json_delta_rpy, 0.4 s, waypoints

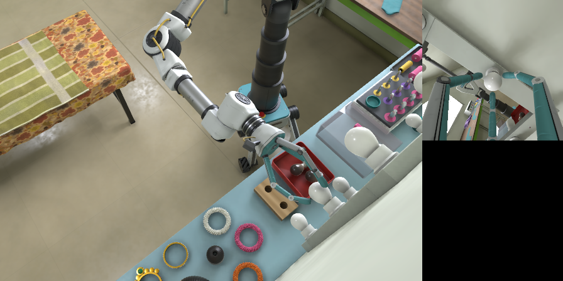R 799 -299 460, 94 34 0, 4 -11 -99, 55, tips 0 -34 199, 30 17 199, -29 17 199. Base. Camera 973 -588 1194, -46 12 -88, 32 95 -4

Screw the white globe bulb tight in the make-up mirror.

{"arm": {"position": {"x": 0.3, "y": -0.6, "z": 0.0}, "rotation": {"roll": -38.6, "pitch": -12.6, "yaw": 4.4}, "grip": 0.27, "thumb": {"thumb_x": 0.0, "thumb_y": 5.1, "thumb_z": -0.9}, "index": {"index_x": -6.6, "index_y": -3.7, "index_z": -1.4}, "middle": {"middle_x": 6.1, "middle_y": -3.8, "middle_z": -1.5}}, "base": {"forward": 0.0, "left": 0.9, "turn_left": 0.0}}
